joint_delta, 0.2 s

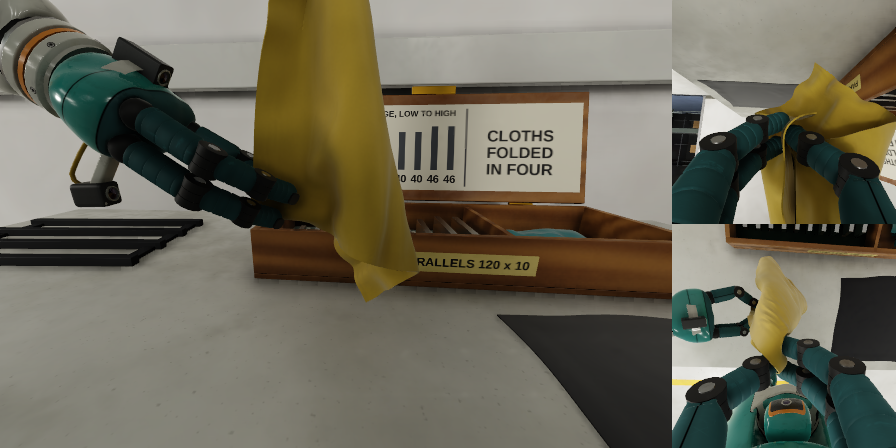R joints 154 39 -97 82 137 -93 155, 399 25 345, 0 -3 -100, 9 -100 3, 0, tips 0 -9 146, 12 2 148, -12 0 147. L joints 120 84 -115 125 -11 25 0, 398 75 137, 1 -85 -53, 100 1 1, 0, tips 0 9 147, 12 -4 148, -12 -5 148. Torso joints 440. Base. Head 5 16. Camera 197 8 176, 96 8 -28, 9 -100 0

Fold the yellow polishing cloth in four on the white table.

R500501501501499500498501t500509495i500491496m500493497 L504500496500497500504500t500487494i500510496m500511495 B500500500
